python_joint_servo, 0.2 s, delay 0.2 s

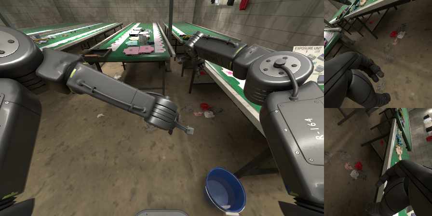R joints 111 12 -116 45 80 -74 36, 716 -204 203, -6 -37 -93, 98 -17 0, 20, tips 12 16 104, 12 62 105, 5 37 62, -8 34 56, -18 33 50. L joints 121 16 -112 125 68 -63 97, 414 -43 106, 0 0 -100, -94 34 0, 29, tips 12 -18 104, 20 -61 106, 6 -60 105, -8 -33 55, -18 -33 50. Torso joints 594. Base. Head 0 42. Camera 136 0 471, 74 0 -67, 0 -100 0
right.servo_j([1.945, 0.210, -2.027, 0.783, 1.398, -1.286, 0.636])
right.gripper.move(0.020)
right.move_thumb(0.012, 0.016, 0.104)
right.move_index(0.012, 0.062, 0.105)
right.move_middle(0.005, 0.037, 0.062)
right.move_ring(-0.008, 0.034, 0.056)
right.move_little(-0.018, 0.033, 0.050)
left.servo_j([2.106, 0.287, -1.947, 2.174, 1.182, -1.101, 1.700])
left.gripper.move(0.029)
left.move_thumb(0.012, -0.018, 0.104)
left.move_index(0.020, -0.061, 0.106)
left.move_middle(0.006, -0.060, 0.105)
left.move_ring(-0.008, -0.033, 0.055)
left.move_little(-0.018, -0.033, 0.050)
torso.move(0.594)
base.move(0.000, 0.000, 0.000)
head.move(0.001, 0.732)

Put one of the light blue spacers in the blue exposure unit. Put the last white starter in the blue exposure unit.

right.servo_j([1.945, 0.211, -2.027, 0.783, 1.398, -1.286, 0.635])
right.gripper.move(0.021)
right.move_middle(0.005, 0.037, 0.063)
right.move_ring(-0.008, 0.034, 0.055)
right.move_little(-0.018, 0.033, 0.051)
left.servo_j([2.106, 0.285, -1.947, 2.173, 1.183, -1.101, 1.700])
left.move_index(0.021, -0.061, 0.105)
left.move_middle(0.005, -0.060, 0.105)
left.move_ring(-0.009, -0.033, 0.054)
base.move(0.089, 0.025, -0.087)
head.move(-0.002, 0.732)
